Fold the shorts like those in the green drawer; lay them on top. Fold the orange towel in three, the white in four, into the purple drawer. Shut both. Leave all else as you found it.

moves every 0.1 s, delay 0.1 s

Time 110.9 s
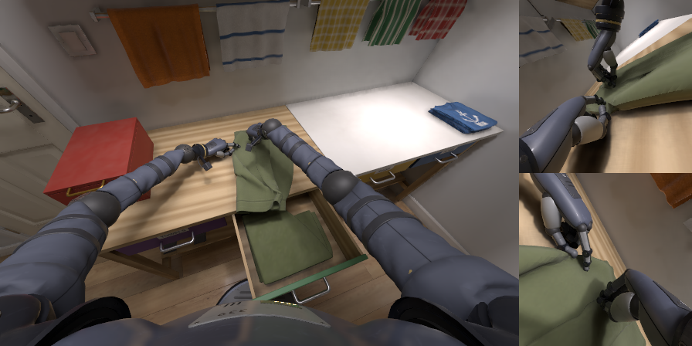C552 R496641405510596528433486573000t514551621i524550625m503551624r488547622l473549609e550592308 L463650394530590531437543436000t533422594i529389620m505460564r490463559l478463555e402594295 E500552

Rm502491495 Li500503502
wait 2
Li499504501
R502500501
R508500501 Li499504501
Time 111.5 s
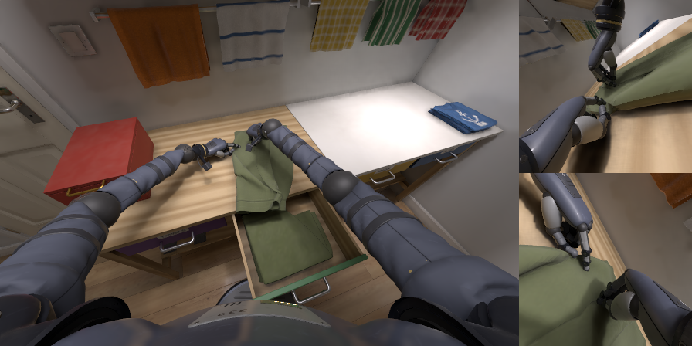C552 R496641405510596528433486573000t514553620i523549625m504551625r488547622l473549609e550592308 L463650394530590531437543436000t533422595i529389621m505460564r490463559l478463555e402594295 E500552

R512500501
R514501501t505523486 Li500505502
R514501501
R513501501
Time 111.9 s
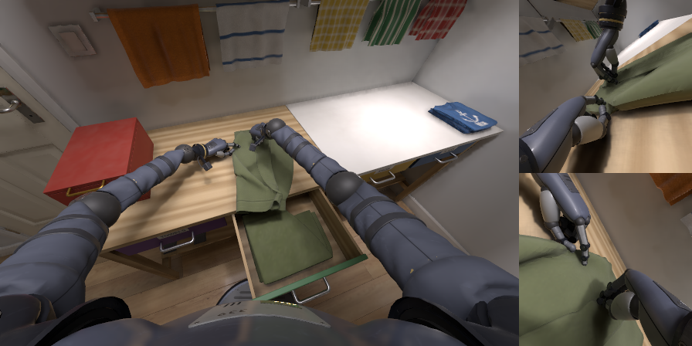C552 R499641405510596528433486573000t514553620i523549625m504551625r488547622l473549609e554592307 L463650394530590531437543436000t533422595i529389621m505460564r490463559l478463555e402594295 E500552

R513501502
R514501502 Li499505502
R514501501
R514501501e512498500 Li499506502
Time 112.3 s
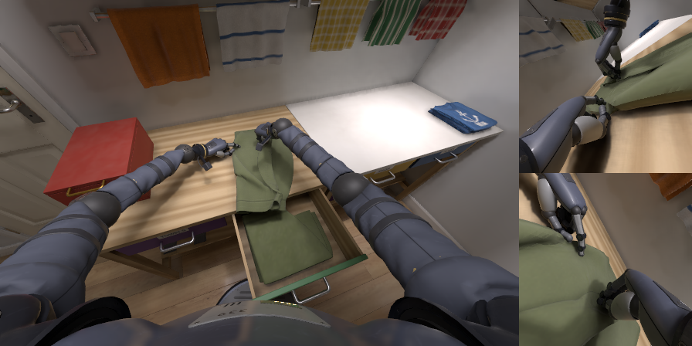C552 R506641405510596528433486573000t514553620i523549625m504551625r488547622l473549609e558593307 L463650394530590531437543436000t533422595i529389621m505460564r490463559l478463555e403594295 E500552

R514501502e511497501
R514500502e509499500
R513501501e508502499
R513501501
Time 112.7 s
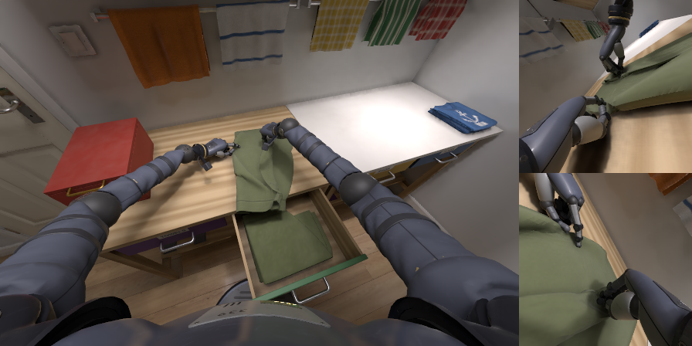C552 R512641406510596528433486573000t514554620i523549625m504551625r488547622l473549609e562593307 L463650394530590531437543436000t533422595i529390621m505460564r490463559l478463555e403595295 E500552

R511501501
R506501501 Li500506501
hold
hold
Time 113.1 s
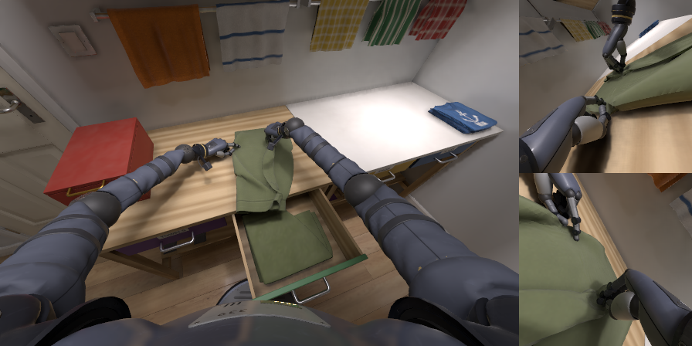C552 R516641406510596528433486573000t514554620i523549625m504551625r488547622l473549609e565593306 L463650394530590531437543436000t533422595i529390621m505460564r490463559l478463555e402594295 E500552

hold
R506501501
R512501502 Li499505502
R516501502
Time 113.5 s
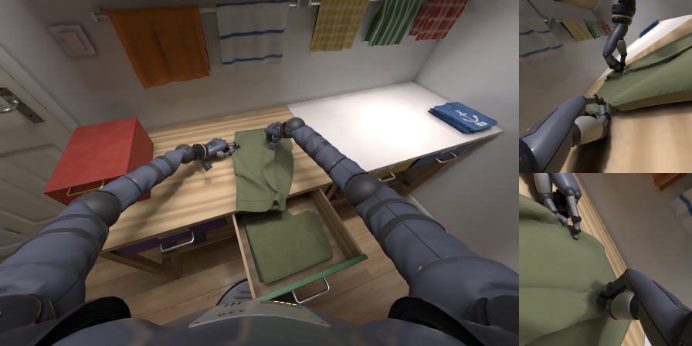C552 R517641406510596528433486573000t514554620i523549625m504551625r488547622l473549609e565593306 L463650394530590531437543436000t533422595i529390621m505460564r490463559l478463555e403594296 E500552

R515501502 Li499505503
R514500502
R515500502
R515500502
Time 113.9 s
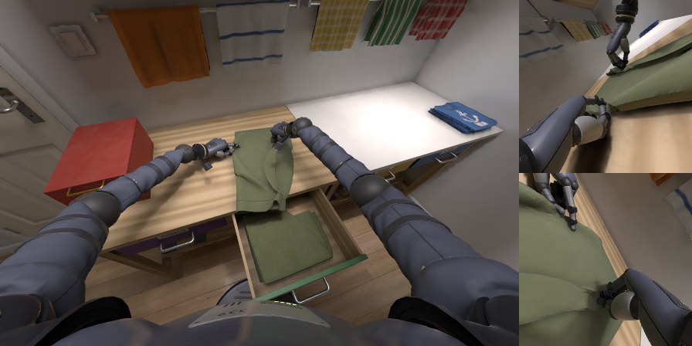C552 R524641407510596528433486573000t514554620i523549625m504551625r488547622l473549609e569593306 L463650394530590531437543436000t533422595i529390622m505460564r490463559l478463555e403594296 E500552

R514501502
R514500502
R514500502
R514500502 Li499505501
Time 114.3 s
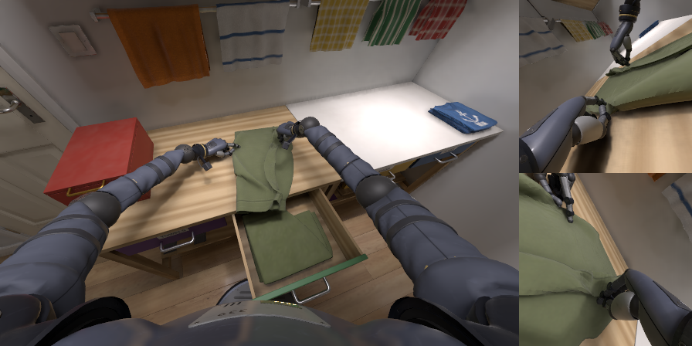C552 R530641407510596528433486573000t514554620i523549625m504551625r488547622l473549609e572593305 L463650394530590531437543436000t533422595i529390622m505460564r490463559l478463555e402595295 E500552

R515501502
R515501502
R514500502r500504500l500503500
R514499502r500499500l500500499
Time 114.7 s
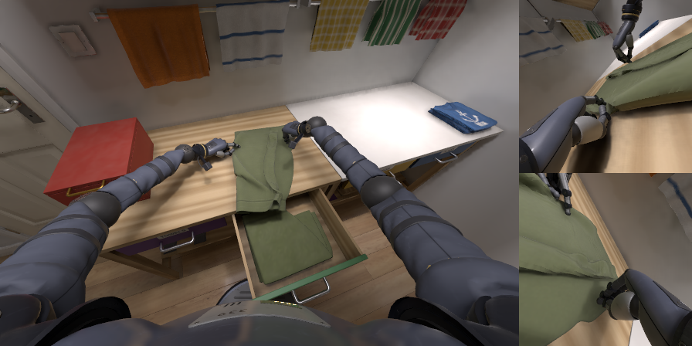C552 R536641408510596528433486573000t514554620i523549625m504551625r488547622l473549609e575593304 L463650394530590531437543436000t533422595i529391621m505460564r490463559l478463555e402595295 E500552

R515499502r500499500l500499500
R515500502
R514498501
R512490499 Li500504502
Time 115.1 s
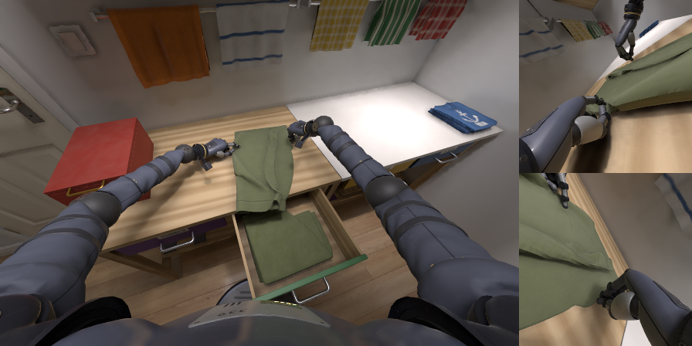C552 R542641409510596528433486573000t514554620i523549625m504551625r488547622l473549609e577592304 L463650394530590531437543436000t533422595i529390621m505460564r490463559l478463555e402595295 E500552

R510481497
R509476496t504516490i497487494m501493496r500504500l500504500
R509475496t502509495i498492497m500495498
R509476496t500500498i498497499m500498499
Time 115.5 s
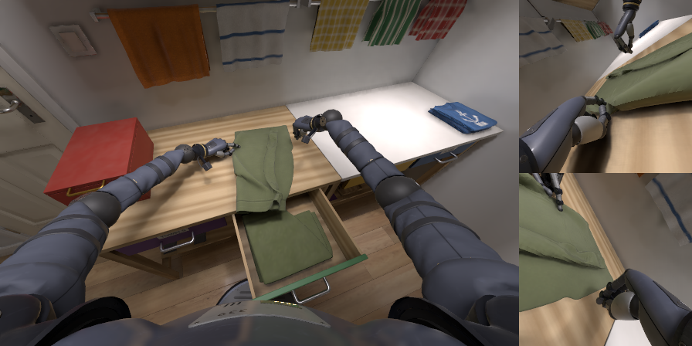C552 R547633407510595528433486573000t515554620i525547624m504551625r488548621l473550609e583591303 L463650394530590531437543436000t533422595i529390622m505460564r490463559l478463555e402595295 E500552

R508478496t499491503i497503502m500500501
R505487497t499492502 Li499505501
Ri500501500
R500500501t499493501i501501500
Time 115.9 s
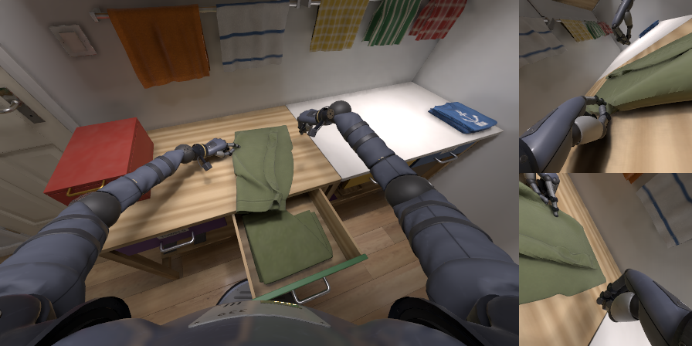C552 R550625406510595528433486573000t514552620i523550625m503551625r488551622l473553609e587589302 L463650394530590531437543436000t533422595i529390621m505460564r490463559l478463555e402595295 E500552

hold
Rt499495500i501503501m500501500
Rt508494501i503515504m499507503r500501500
Rt530509493i506542503m497534508r499511504l497505501 Li499504502
Rt542523480i507570491m498570502r495549503l489525501
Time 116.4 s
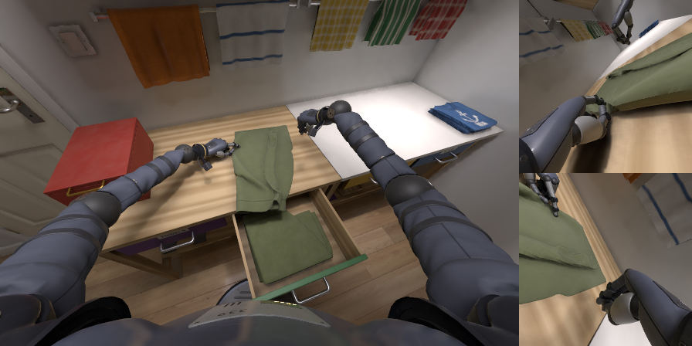C552 R550625406510596528433486573000t515550618i524551626m503551625r488551622l473553609e587589302 L463650394530590531437543436000t533422595i529390621m505460564r490463559l478463555e402594295 E500552

Rt537540466i504574474m501583484r495577489l484546493
Rt513545459i501552473m503565475r496577473l488558480
Rt501532470i498525482r500545476l496545477
Rt499517481i497509491m502512489r501516488l500517490
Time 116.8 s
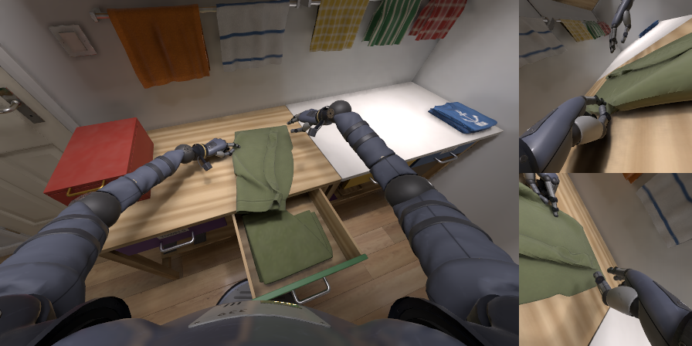C552 R550625406510596528433486573035t560584590i531633608m502637618r482623616l458596605e587589302 L463650394530590531437543436000t533422595i529390621m505460564r490463559l478463555e402594295 E500552

Rt498504497i498501499m501501499r500503497l502505496
Rt499493509i500490509m501450519r501475515l502491506
Rt491485518i502483515m501403499r505421510l509456512
Rt481480518i502480515m501401459r507400471l517424489
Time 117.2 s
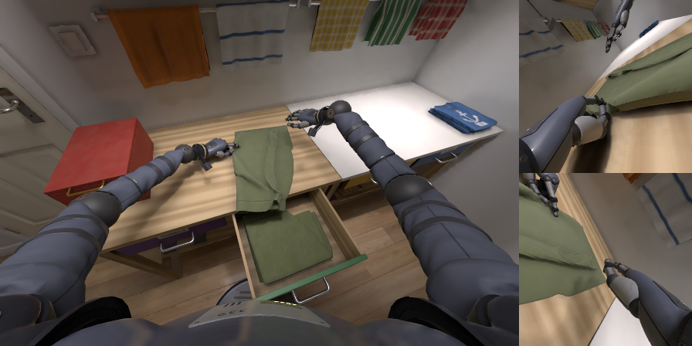C552 R550625406510596528433486573024t556600576i529638603m504639616r483635606l459615593e587589302 L463650394530590531437543436000t533422595i529390621m505460564r490463559l478463555e402595295 E500552

Rt480484512i500480512m500440441r506426445l517432460
Rt485493504i499485507r503473446l514465454
Rt493497502m500498486l506495472
Rt498498501m500500493r500501492l500501489
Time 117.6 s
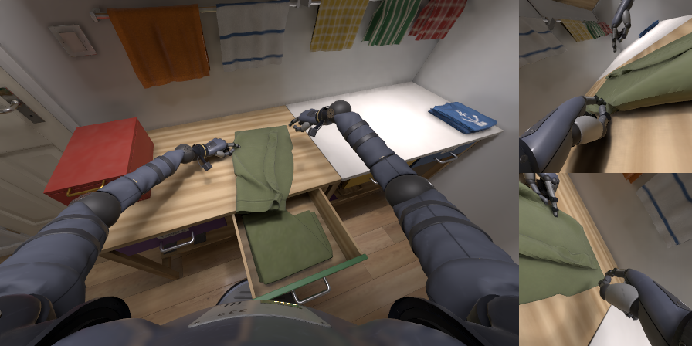C552 R550625406510596528433486573000t535580594i529613620m505539572r490536568l478536566e587589302 L463650394530590531437543436000t533422595i529390621m505460564r490463559l478463555e402595295 E500552

Rt499497501m500501495r500501497
hold
Li500505501
hold
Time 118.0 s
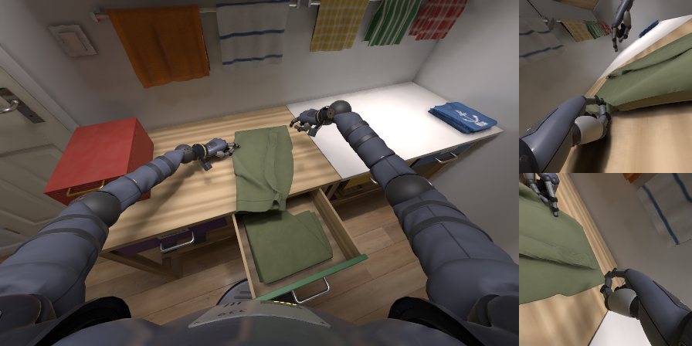C552 R550625406510596528433486573000t533578594i529610621m505540564r491538559l478537555e587589302 L463650394530590531437543436000t533422595i529390621m505460564r490463559l478463555e402595295 E500552

hold
R493499484499503501500e512504492
R486497468498507501500
R484497461498510501500 Li499504502
R484497462498510501500
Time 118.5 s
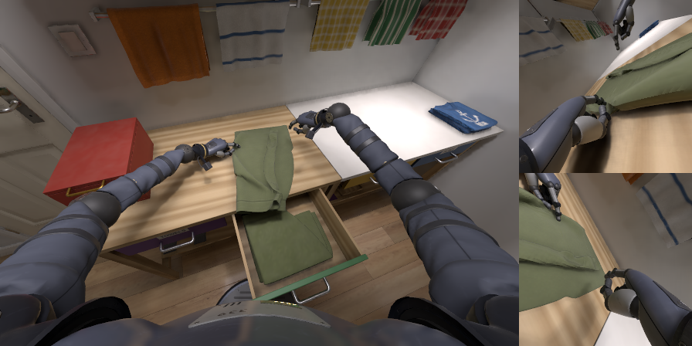C552 R547625399511596526437487576000t533578595i529610621m505540564r491538559l478537555e592590298 L463650394530590531437543436000t533422595i529390621m505460564r490463559l478463555e402594295 E500552

R484498462498510501500
R484497462498510502500
R484497462498510502500
R484497462498509501500
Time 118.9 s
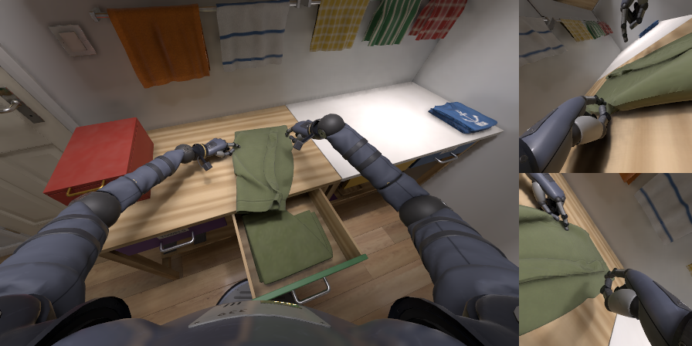C552 R540623382512597522449487585000t533578595i529610621m505540564r491538559l478537555e596596291 L463650394530590531437543436000t533422595i529390621m505460564r490463559l478463555e402594295 E500552

R484497463498509501500
R483497463497509501500
R483499463497509501500
R482500463498509501500
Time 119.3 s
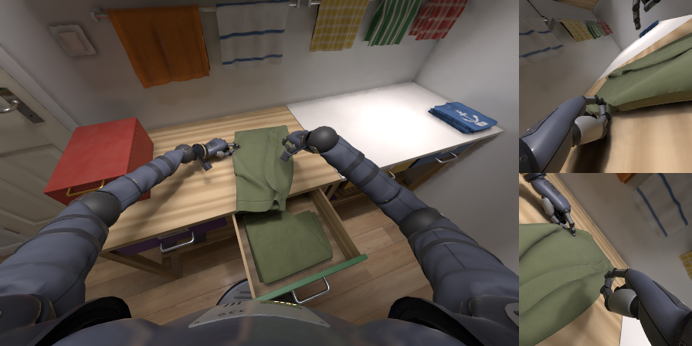C552 R533622366513597518462488592000t533578595i529610621m505540564r491538559l478537555e596601287 L463650394530590531437543436000t533422595i529390621m505460564r490463559l478463555e402594295 E500552

R481502463499508501500
R480505464499507501500 Li499505502
R479507464499506501500e487512495
R479508465499505501500
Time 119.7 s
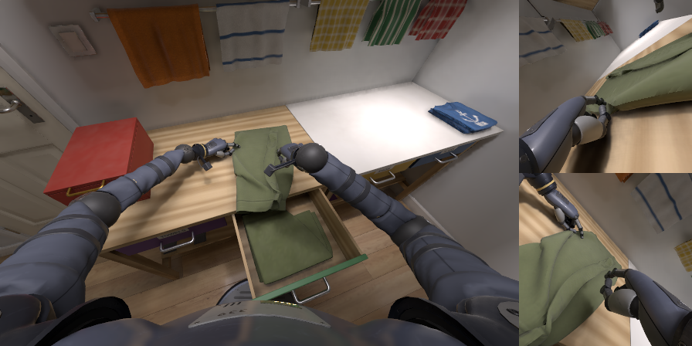C552 R525623350513598515473489596000t533578595i529610621m505540564r491538559l478537555e591607284 L463650394530590531437543436000t533422595i529390621m505460564r490463559l478463555e402594295 E500552

R479509465499505501500
R478509465499506501500 Li499504501
R478509465499506500500
R479508465499505500500
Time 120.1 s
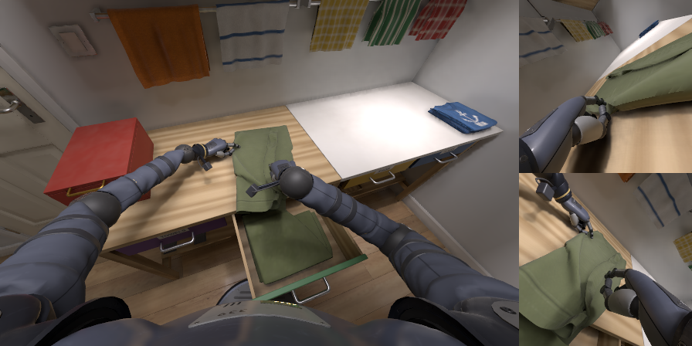C552 R517626337513598514480489597000t533578595i529610621m505540564r491538559l478537555e584613281 L463650394530590531437543436000t533422595i529390622m505460564r490463559l478463555e402595295 E500552

R481509468500504501500
R484511472500504501500e484511493
R489514480499503500500e490508493
R494516487499502500500e496506491
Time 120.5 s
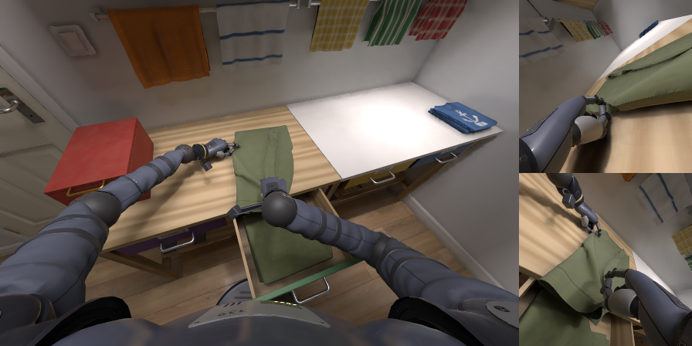C552 R507630321512598513489489599000t533578595i529610621m505540564r491538559l478537555e576619278 L463650394530590531437543436000t533422595i529390621m505460564r490463559l478463555e403594296 E500552

R498518493
R501519497
R502519499
R503518499
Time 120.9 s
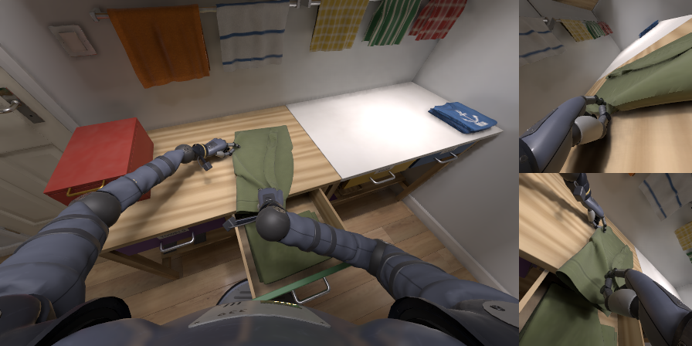C552 R506637317513599512491490599000t533578595i529610621m505540564r491538559l478537555e576621274 L463650394530590531437543436000t533422595i529390621m505460564r490463559l478463555e402594295 E500552

R506512500
R510504501
R512500502
R513500502
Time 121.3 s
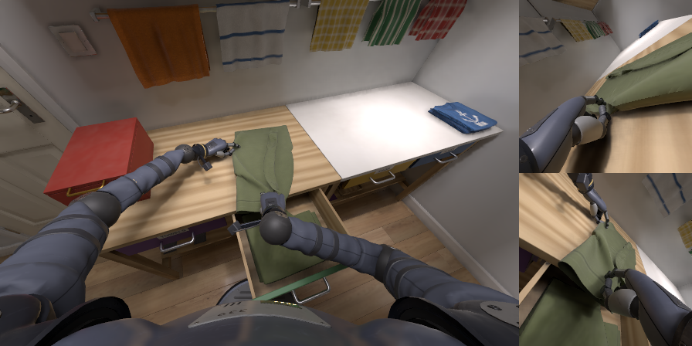C552 R508642317513599512490490599000t533578595i529610621m505540564r491538559l478537555e580622271 L463650394530590531437543436000t533422595i529390621m505460564r490463559l478463555e403594295 E500552

R512501503
R512501503
R512500503e513495500
R512500503e513494500
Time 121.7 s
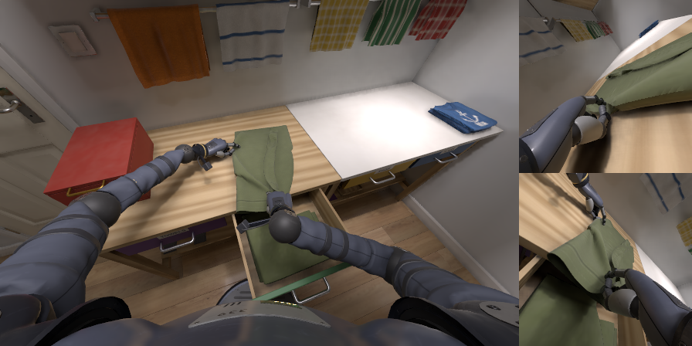C552 R514643318513599512490490599000t533578595i529610621m505540564r491538559l478537555e585620269 L463650394530590531437543436000t533422595i529390621m505460564r490463559l478463555e403595295 E500552

R512500503 Li499505502
R512501502
R512501502
R511500503
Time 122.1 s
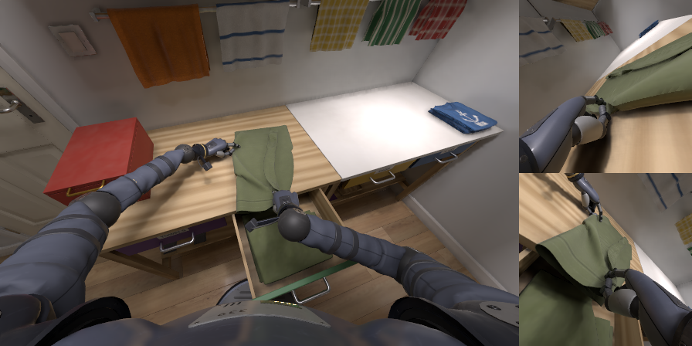C552 R519643319513599512490490599000t533578595i529610621m505540564r491538559l478537555e591618268 L463650394530590531437543436000t533422595i529390621m505460564r490463559l478463555e402594295 E500552

R510500505 Li500504502
R510501505i499500500
R510501506
R509501506
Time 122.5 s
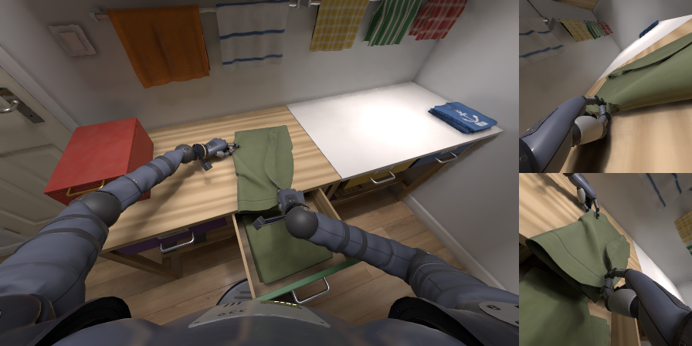C552 R523643320513599512490490599000t533578595i529610621m505540564r491538559l478537555e595616267 L463650394530590531437543436000t533422595i529390622m505460564r490463559l478463555e402594295 E500552

R508500506
R507500507
R506500509
R506501510 Li499504501
